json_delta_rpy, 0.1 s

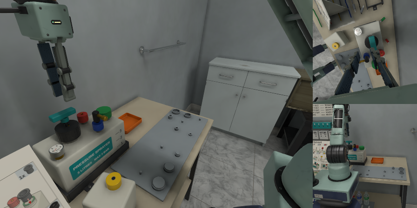R 602 132 1076, 1 0 -100, 100 -2 1, 35. Base. Camera 224 315 1232, 44 -76 -47, -86 -51 3

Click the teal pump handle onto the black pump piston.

{"arm": {"position": {"x": -19.3, "y": -0.4, "z": 4.0}, "grip": 0.43}}
